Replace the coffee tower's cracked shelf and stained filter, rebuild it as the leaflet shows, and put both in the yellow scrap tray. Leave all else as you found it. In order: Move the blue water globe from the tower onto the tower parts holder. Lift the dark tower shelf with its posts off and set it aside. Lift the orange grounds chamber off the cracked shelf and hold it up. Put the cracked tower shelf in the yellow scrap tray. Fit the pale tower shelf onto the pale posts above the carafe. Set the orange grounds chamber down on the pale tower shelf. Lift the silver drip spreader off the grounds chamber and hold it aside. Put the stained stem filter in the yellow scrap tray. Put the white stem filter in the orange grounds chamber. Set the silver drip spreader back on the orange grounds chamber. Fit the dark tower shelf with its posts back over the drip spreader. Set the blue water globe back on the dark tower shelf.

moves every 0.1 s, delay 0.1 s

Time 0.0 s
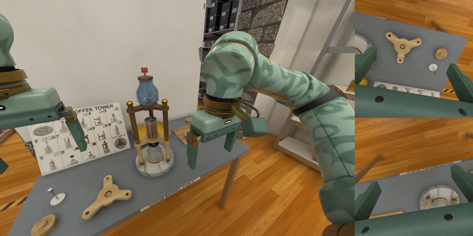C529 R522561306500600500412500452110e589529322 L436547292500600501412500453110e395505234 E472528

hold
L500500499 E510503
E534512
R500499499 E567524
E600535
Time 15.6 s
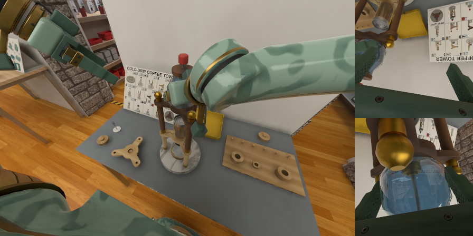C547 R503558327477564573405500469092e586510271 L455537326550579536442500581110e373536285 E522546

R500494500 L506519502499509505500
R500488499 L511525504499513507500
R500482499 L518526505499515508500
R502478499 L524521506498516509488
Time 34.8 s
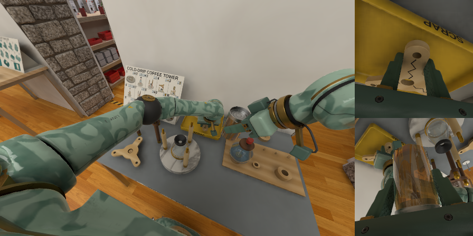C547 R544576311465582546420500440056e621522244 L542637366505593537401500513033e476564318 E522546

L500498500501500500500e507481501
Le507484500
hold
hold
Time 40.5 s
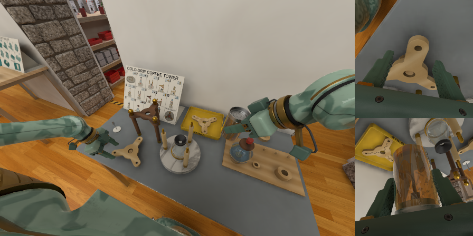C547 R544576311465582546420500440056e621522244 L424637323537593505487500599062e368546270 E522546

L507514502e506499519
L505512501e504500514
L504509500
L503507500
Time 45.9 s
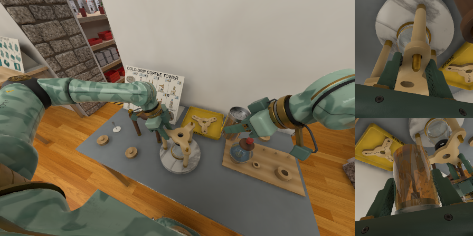C547 R544576311465582546420500440056e621522244 L491609328536593492522500598039e401548317 E522546

hold
R499499500
R495500501
R488501503 L499498500
R477503508 L497493500
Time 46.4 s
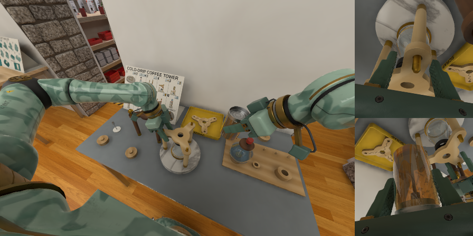C547 R543576312465582546420500440056e621522245 L491609328536593492522500598052e401548317 E522546

R466504512 L495486501
R457507514 L492480502500497501500
R452509515 L489475503500493502500
R451511516 L488473504499488502500
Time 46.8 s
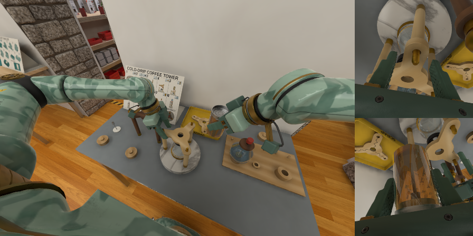C547 R532578315466582545420500440056e611521257 L490605328536593492521500598052e399546315 E522546

R452512516 L487474505499484503500
R457514514 L487476506499482504500
R465516511 L486477507499482505469
R476518507 L485477507499482505500
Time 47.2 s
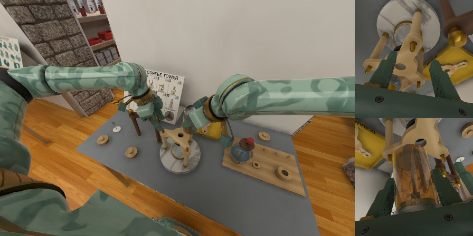C547 R510584323466582545420500440056e595523272 L484593331533594499498501600052e396540313 E522546

R487517504 L484478508499482504500e494484494
R495514501 L483480509499482504500e494487494
R499511500 L482481511499482505500e497490496
R500510500 L481483512499482505500e496492496
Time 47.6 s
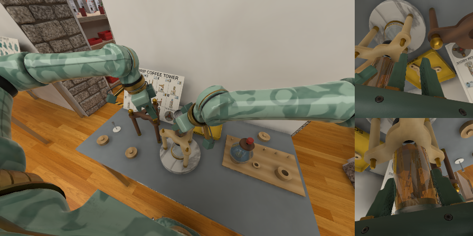C547 R503592325465582546420500440056e588528276 L477584334527596506471502596021e393534310 E522546

R500510499 L480484513500483504500e495491495
R500509499 L482488511500485504500
R500506500 L485491510499487503500
R501504499 L490494507499491502500
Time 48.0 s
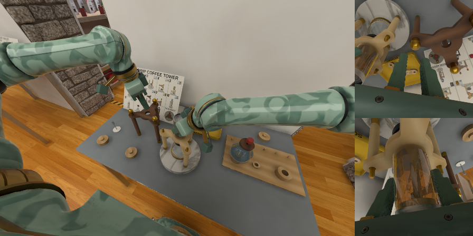C547 R502596325465582546420500440056e588531277 L468577340519598511448500585021e391531308 E522546

L493497505500495502500
hold
L499499500500499500500
R500500500
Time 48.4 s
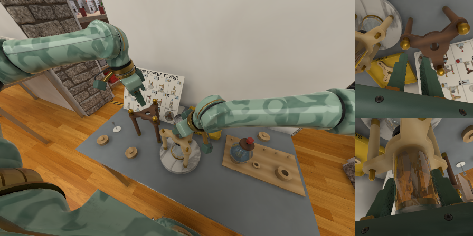C547 R503597325465582546420500440056e588532277 L465576342515598512440500580021e391530308 E522546

hold
R500501500500500500518
hold
hold
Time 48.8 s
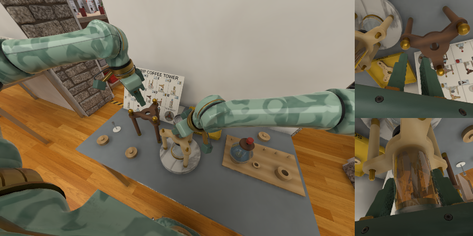C547 R503597325465582546420500440071e588532277 L465576342515598512440500580021e391530308 E522546

hold
R500499499500500499500
R500497499499500498500
R500494500497500497500
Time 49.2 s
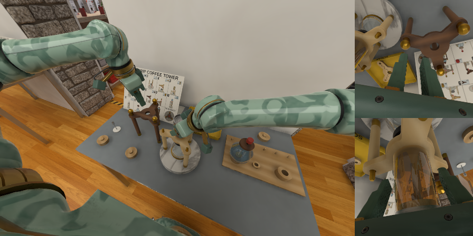C547 R503597325466582545420500440074e587532277 L465576342515598512440500580021e391530308 E522546

R500489500493500495500
R500484499490501493500
R500481498489501492500e479474502
R500481498488500492500
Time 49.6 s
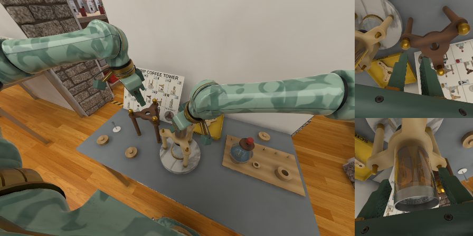C547 R503592325473589536420500440074e583526278 L465576342515598512440500580021e391530308 E522546

R500483499489500492500
R500486499491500494500
R500490499494500496500
R500494499497500497500
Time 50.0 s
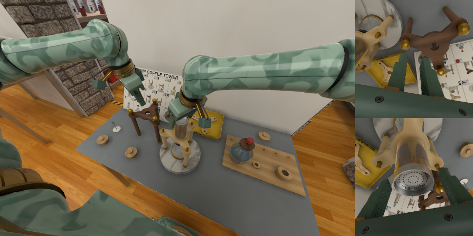C547 R503586325482596523420500440074e575518278 L465575342515598512440500580021e391530307 E522546

R500497499
hold
hold
R500500499500500500470
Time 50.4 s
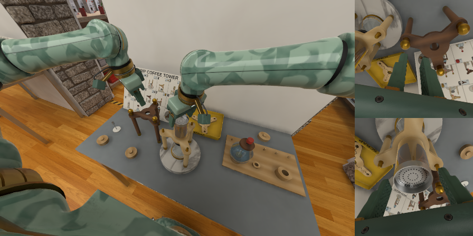C547 R503584325485597521420500440074e573517278 L465575342515598512440500580021e391530308 E522546

hold
hold
hold
R500499500
R500495500
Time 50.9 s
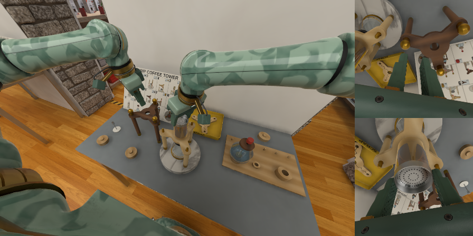C547 R503584325485597521420500440056e573517278 L465575342515598512440500580021e391530308 E522546

R501490500
R506485499
R514483498 L502499499
R528486497 L507499497
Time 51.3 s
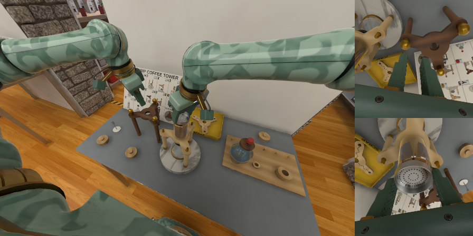C547 R505580325485597521420500440056e574515277 L465575342516598512440500580021e391530307 E522546

R541491497 L515498493
R550496497 L528497488
R553501497 L538496483
R550504497 L544496480
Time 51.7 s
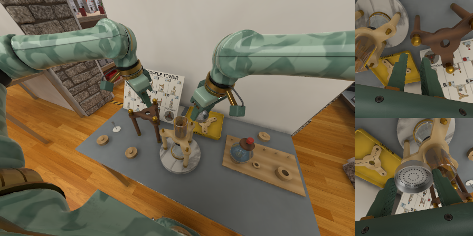C547 R523577324484597521420500440056e588514272 L474575339515598512440500580021e395528311 E522546

R546505497 L547497479
R538504497 L548500479
R530503497e518503487 L546503480
R520502498e512500490 L538508483
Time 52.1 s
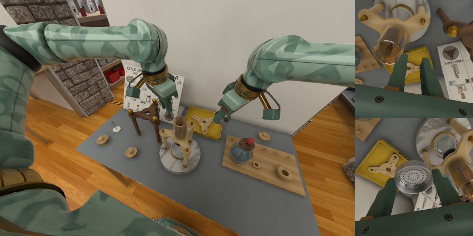C547 R539579323484597521420500440056e602518264 L491574331515598512440500580021e411523320 E522546

R512501499 L528513487
L515514493
R501500500 L505511497
L500506499
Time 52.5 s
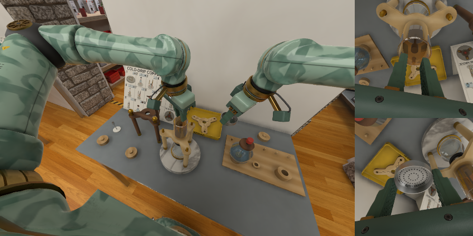C547 R545580323485597521420500440056e606518261 L504580325515598511440500580021e424522324 E522546

hold
L500500499
hold
hold
L499503500
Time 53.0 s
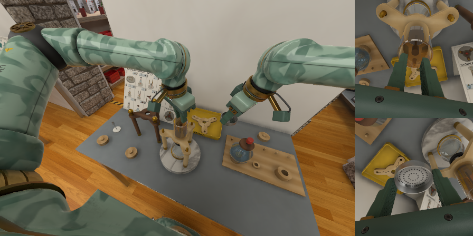C547 R545580323485597521420500440056e606518261 L504581325515598511440500580021e424523325 E522546

L499506499
L499508499
L500509500
L500510500
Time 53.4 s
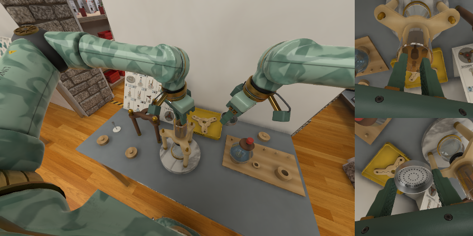C547 R545580323485597521420500440056e606518262 L504584325515598511440500580021e424525325 E522546

L500510499
L499508499
L500505499
L500503499
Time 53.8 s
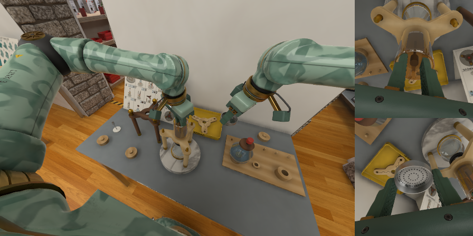C547 R545580323485597521420500440056e606518262 L504588325515598511440500580021e424527325 E522546

hold
hold
L499499500500500500479
hold
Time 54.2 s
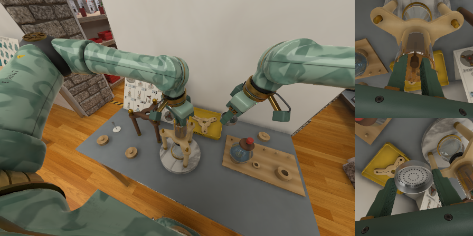C547 R545580323485597521420500440056e606518262 L504588325515598511440500580021e424528326 E522546

hold
hold
hold
L500494499
L500487499
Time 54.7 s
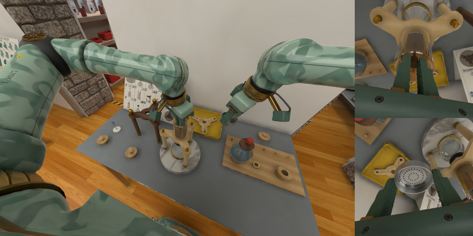C547 R545580323485597521420500440056e606518262 L504588325515598511440500580012e424528326 E522546

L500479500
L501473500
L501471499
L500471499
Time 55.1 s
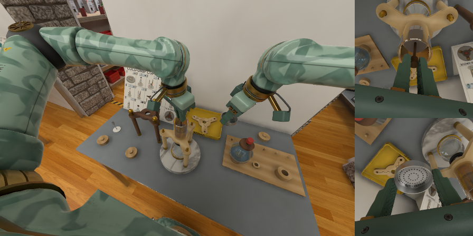C547 R545580323485597521420500440056e606518262 L504579325515598511440500580012e423523324 E522546

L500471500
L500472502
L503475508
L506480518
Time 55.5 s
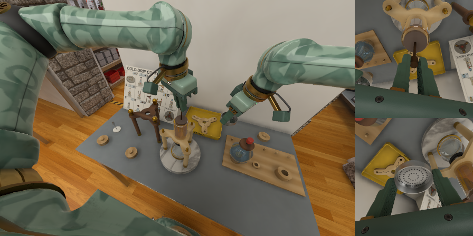C547 R545580323485597521420500440056e606518262 L504567326515598511440500580013e423516322 E522546

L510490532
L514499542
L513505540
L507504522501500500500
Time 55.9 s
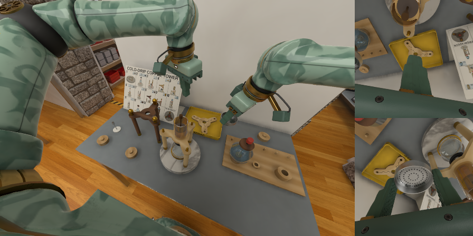C547 R545580323485597521420500440056e606518261 L509563340515598511440501580000e428516323 E522546

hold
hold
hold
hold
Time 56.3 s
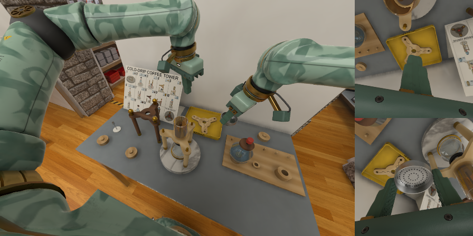C546 R545580323485597521420500440056e606518262 L510564344515598511440500580000e431517325 E522546

L498503493500500500521
L494506483
L490513471
L487521462
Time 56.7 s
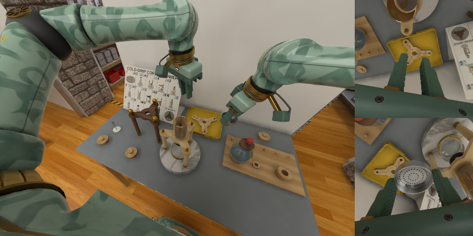C547 R545580323485597521420500440056e606518261 L508566339515598512440500580021e429517324 E522546

L488527465
L491529474
L495524485
L498516494
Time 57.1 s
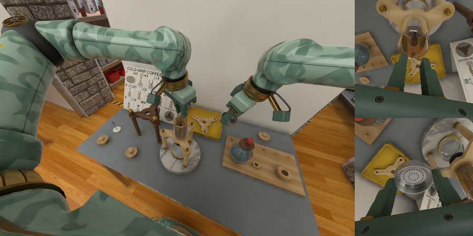C547 R545580323485597521420500440056e606518262 L504576327515598512440500580021e424521324 E522546

L499508498
hold
L500500499
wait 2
L500502499
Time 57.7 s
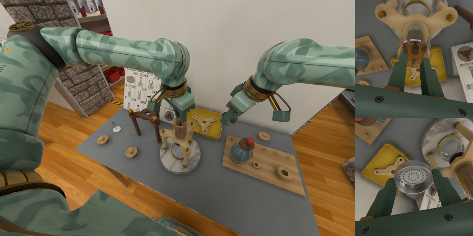C547 R545580323485597521420500440056e606518262 L504581326515598511440500580021e424523325 E522546

L500506499
L500509499
L500510499
L500510499
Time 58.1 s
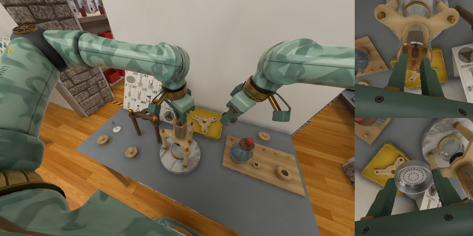C547 R545580323485597521420500440056e606518262 L504583326515598511440500580021e424524325 E522546

L500510499
L500508499
L500506500
hold
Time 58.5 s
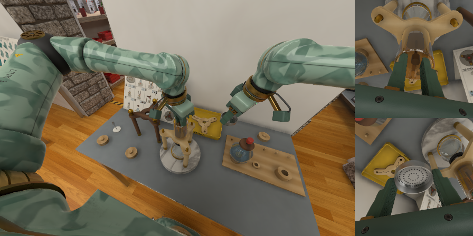C547 R545580323485597521420500440056e606518262 L504588325515598511440500580021e424527326 E522546

L499501499
L499499499500500500479
hold
hold
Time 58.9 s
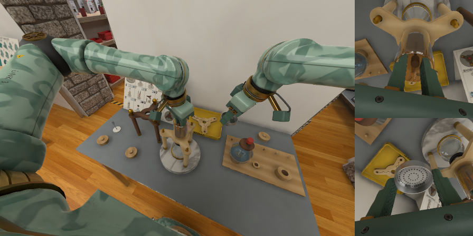C547 R545580323485597521420500440056e606518262 L504588325515598511440500580021e424527326 E522546

hold
hold
L500494499
L500487499
L500479500
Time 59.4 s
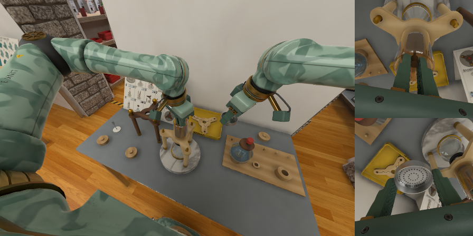C547 R545580323485597521420500440056e606518261 L504588325515598511440500580011e424527325 E522546

L500474500
L500471499
L500471499
L500471500
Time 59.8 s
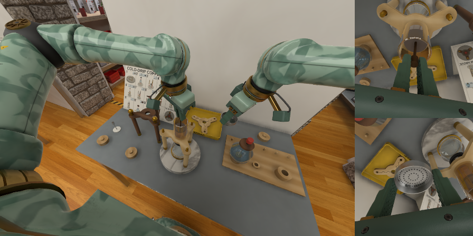C547 R545580323485597521420500440056e606518262 L504577325515598511440500580011e423521324 E522546

L501472502
L503475508
L506480518
L510489531
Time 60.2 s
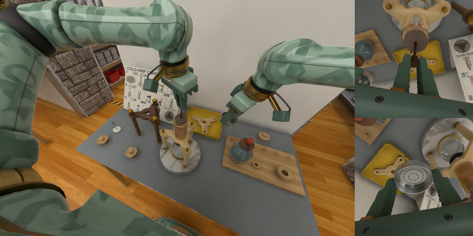C547 R545580323485597521420500440056e606518262 L504567326515598511440500580011e424515322 E522546

L514499542
L516507548
L516513549
L514521546
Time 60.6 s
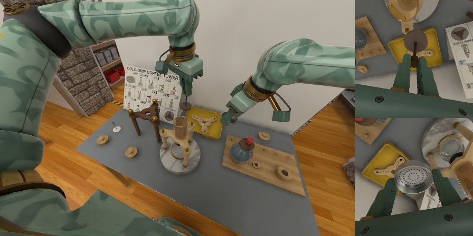C547 R545580323485597521420500440056e606518262 L509563341515598510440501580011e431517324 E522546

L512530541
L511539534
L509545527
L506549520
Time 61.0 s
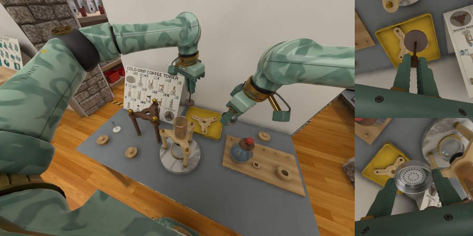C547 R545580323485597521420500440056e606518261 L516576361515598510440501580011e441527328 E522546

L504552515
L504553511
L503553507
L501552504
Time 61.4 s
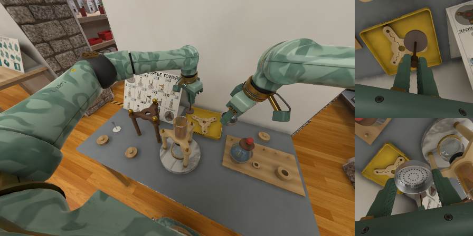C547 R545580323485597521420500440056e606518261 L518597369515598511440501580011e446540329 E522546

L500548502
L500540501
L500531500
L500521499
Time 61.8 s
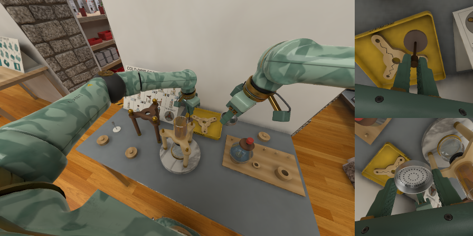C547 R545580323485597521420500440056e606518261 L519618371515598511440500580011e449551329 E522546

L500513499
L499506499
hold
hold
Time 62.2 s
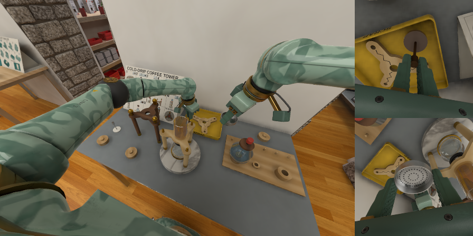C547 R545580323485597521420500440056e606518261 L519624371515598511440500580011e450555328 E522546

hold
hold
L501501502
L501503505
L501508503
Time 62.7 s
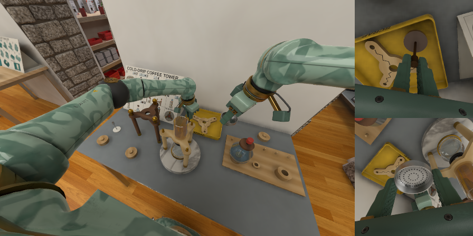C547 R545580323485597521420500440056e606518262 L519624371515598511440500580011e450555328 E522546

L500513501
L500513499
L500510499500500500519
hold
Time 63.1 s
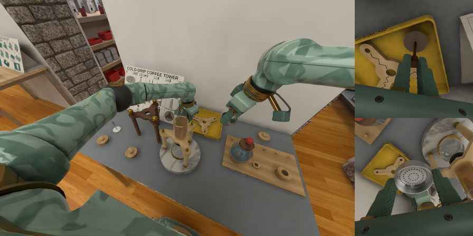C547 R545580323485597521420500440056e606518261 L519630372515598511440500580014e452558327 E522546

hold
hold
L499499500e500496501
L499492500
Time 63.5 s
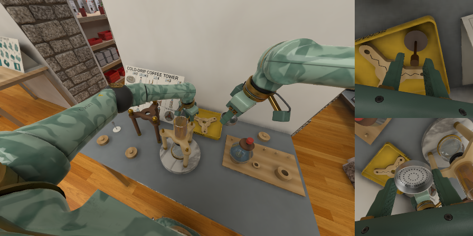C547 R545580323485597521420500440056e606518262 L519631372515598511440500580030e452559327 E522546

L499483500
L497469500501499500500
L493458499500497500500
L485451499500494500500
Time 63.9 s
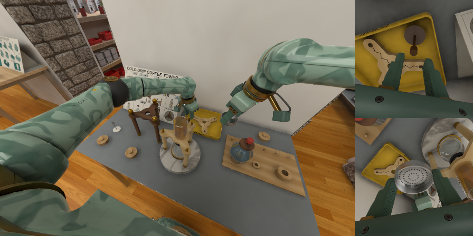C547 R545580323485597521420500440056e606518261 L518621372515598512439500579030e450554328 E522546

L475451499500492500500
L464458499499491500500
L457465499499490500500e460475497
L451472499499490501500
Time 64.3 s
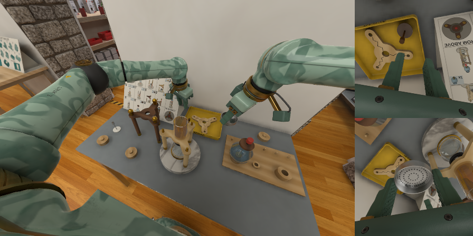C547 R545580323485597521420500440056e606518262 L506602372514598514430500571030e438543329 E522546

L447478498499490501515
L445484498499490500500
L444488499500489500500
L443492500500489501500
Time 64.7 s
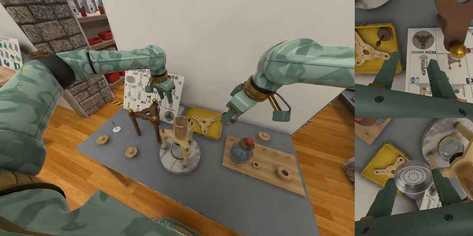C547 R545580323485597521420500440056e606518261 L484594371512598516420501560045e418537325 E522546

L442497500499490501500
L443504501499490501500
L444511503500490501500
L447518504500490500500
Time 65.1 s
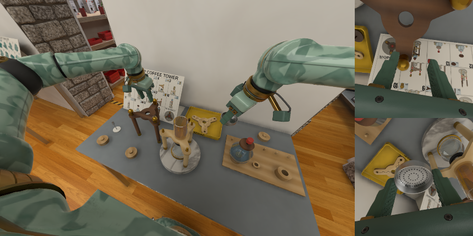C547 R545580323485597521420500440056e606518262 L459594372509598517412500547045e401537317 E522546

L449524504499490500500
L449525501500490501500
L449524497500490501500
L450523491500490500500
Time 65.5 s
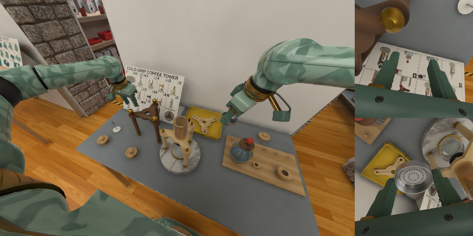C547 R545580323485597521420500440056e606518261 L437604373506598518406500533045e390541308 E522546

L450523488500490500500
L451524486500490501500
L454525486500491501500
L463527488501494500500
